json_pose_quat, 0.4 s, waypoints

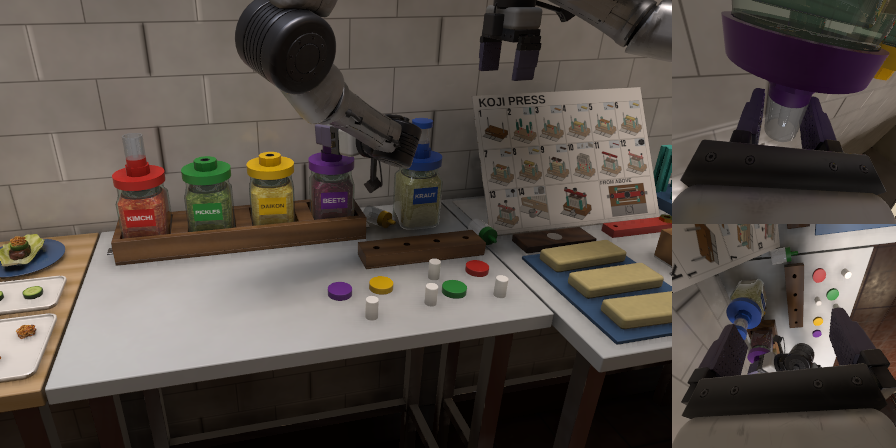R 160 -60 350, -1 1 -100, -98 17 1, 94. L 354 193 217, 96 26 -9, -26 96 0, 42. Base. Camera -561 675 515, 79 -43 -44, -47 -88 0
{"right": {"position": [0.160, -0.060, 0.350], "rotation": [0.000, 0.643, -0.766, -0.004], "gripper": 0.094}, "left": {"position": [0.354, 0.193, 0.217], "rotation": [0.669, -0.098, 0.731, 0.089], "gripper": 0.042}, "base": [0.000, 0.000, 0.000]}

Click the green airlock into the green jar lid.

{"left": {"position": [0.351, 0.192, 0.218], "rotation": [0.667, -0.097, 0.733, 0.090], "gripper": 0.050}}
